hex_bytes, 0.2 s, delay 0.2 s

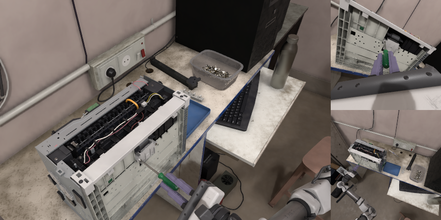R 2 581 349, -71 4 70, 52 -64 56, 15. Camera 1521, -1 70 71, 100 1 0

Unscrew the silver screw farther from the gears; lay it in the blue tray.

7FE7FD7F4800800800FFF
